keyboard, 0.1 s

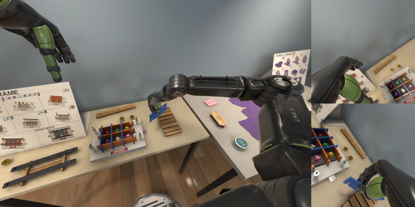R -3 410 388, 1 100 0, -70 1 71, 1, tips 15 39 124, 24 54 125, 6 54 125, -10 42 56, -22 41 51. L -245 125 282, 0 100 0, 29 0 -96, 96, tips 15 12 123, 21 -106 124, 4 -106 125, -13 -107 122, -28 -104 102. Base. Camera 549, 0 68 74, 100 0 0

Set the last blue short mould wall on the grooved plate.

R> a7 r3 s5 i1 q4 x1
